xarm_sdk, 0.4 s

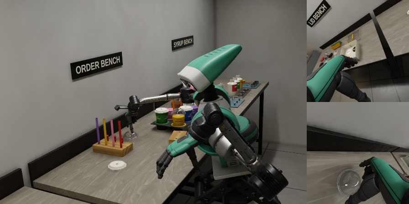R 563 -472 55, 0 0 -100, 42 -91 0, 72, tips 15 -13 123, 15 105 124, 6 44 74, -10 40 66, -21 39 59. L 195 521 261, 0 0 -100, -100 0 0, 96, tips 15 12 123, 21 -106 124, 4 -106 125, -13 -107 122, -28 -104 102. Base. Camera 133 1493 751, 13 -96 -26, -99 -12 -5
right.set_servo_cartesian([562.8, -472.3, 55.0, -179.8, 0.1, 24.9])
right.set_gripper_position(638)
right.move_thumb(15.3, -12.6, 122.9)
right.move_index(14.9, 105.2, 123.8)
right.move_middle(6.4, 43.6, 74.3)
right.move_ring(-9.8, 40.3, 66.0)
right.move_little(-21.1, 39.3, 59.4)
left.set_servo_cartesian([195.4, 521.2, 261.1, 180.0, -0.1, -90.0])
left.set_gripper_position(850)
left.move_thumb(15.1, 12.0, 123.1)
left.move_index(21.1, -105.7, 124.2)
left.move_middle(4.0, -106.2, 125.3)
left.move_ring(-12.6, -106.9, 121.5)
left.move_little(-28.1, -104.4, 102.2)
base.move(0.0, 0.0, 0.0)

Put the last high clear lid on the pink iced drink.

right.set_servo_cartesian([560.7, -474.0, 27.1, -179.8, 0.1, 24.4])
right.set_gripper_position(640)
right.move_index(14.9, 105.3, 123.8)
right.move_middle(6.3, 43.7, 74.9)
right.move_ring(-9.8, 40.2, 65.8)
right.move_little(-20.8, 39.3, 59.5)
left.set_servo_cartesian([195.3, 521.1, 261.2, 180.0, -0.1, -90.0])
base.move(-0.2, 0.0, 0.0)
